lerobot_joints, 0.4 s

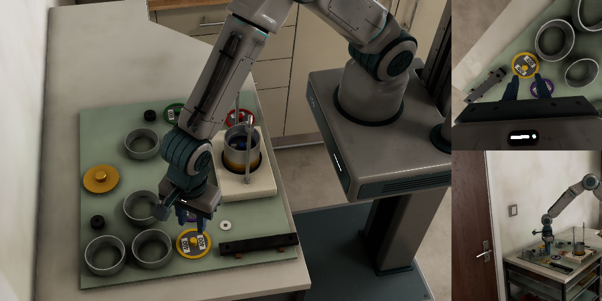R joints -18 37 14 100 -12 44 -15, 521 251 80, 0 0 -100, 80 -60 0, 32. Torso joints 610. Base. Camera 580 893 1059, -13 -63 -76, -98 19 0
{"j1.pos": -17.9, "j2.pos": 37.4, "j3.pos": 14.4, "j4.pos": 100.1, "j5.pos": -12.5, "j6.pos": 44.2, "j7.pos": -14.9, "grip.pos": 29, "t1.pos": 610.0, "forward.pos": 0.0, "left.pos": 0.0, "turn_left.pos": 0.0}

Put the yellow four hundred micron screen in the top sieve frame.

{"j1.pos": -18.8, "j2.pos": 38.6, "j3.pos": 14.3, "j4.pos": 99.2, "j5.pos": -12.7, "j6.pos": 43.6, "j7.pos": -14.1, "grip.pos": 29, "t1.pos": 610.0, "forward.pos": -0.1, "left.pos": 0.0, "turn_left.pos": 0.0}
